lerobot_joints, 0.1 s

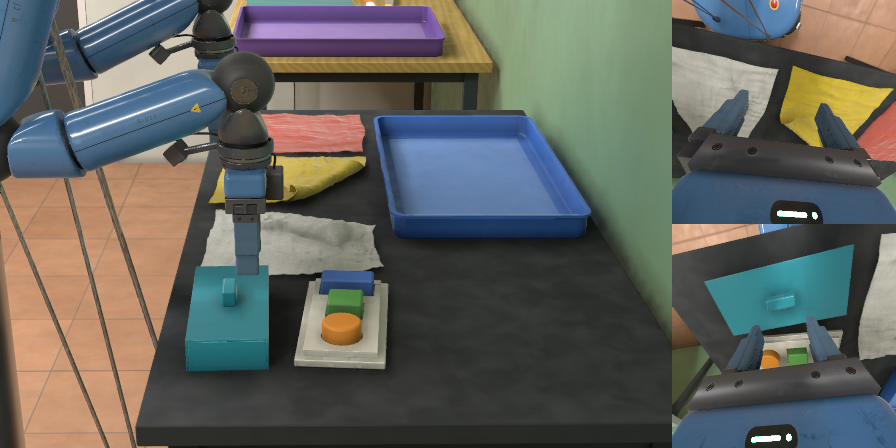R joints 6 -26 135 0 -109 4, 266 -234 108, 0 0 -100, 16 99 0, 61. L joints -4 -24 140 0 -113 -5, 276 202 140, 4 0 -100, 16 99 0, 94. Torso joints 741. Base. Camera 118 -1513 673, 19 91 -38, 98 -20 1
{"right_j1.pos": 5.7, "right_j2.pos": -26.1, "right_j3.pos": 135.1, "right_j4.pos": 0.1, "right_j5.pos": -108.8, "right_j6.pos": 3.7, "right_grip.pos": 64, "left_j1.pos": -4.0, "left_j2.pos": -24.1, "left_j3.pos": 139.8, "left_j4.pos": 0.0, "left_j5.pos": -113.3, "left_j6.pos": -5.4, "left_grip.pos": 100, "t1.pos": 740.7, "forward.pos": 0.0, "left.pos": 0.0, "turn_left.pos": 0.0}

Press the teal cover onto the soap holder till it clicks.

{"right_j1.pos": 5.8, "right_j2.pos": -30.1, "right_j3.pos": 136.6, "right_j4.pos": 0.2, "right_j5.pos": -106.6, "right_j6.pos": 2.3, "right_grip.pos": 64, "left_j1.pos": -4.0, "left_j2.pos": -24.0, "left_j3.pos": 139.7, "left_j4.pos": 0.0, "left_j5.pos": -113.3, "left_j6.pos": -5.4, "left_grip.pos": 100, "t1.pos": 740.7, "forward.pos": 0.1, "left.pos": 0.0, "turn_left.pos": 0.0}
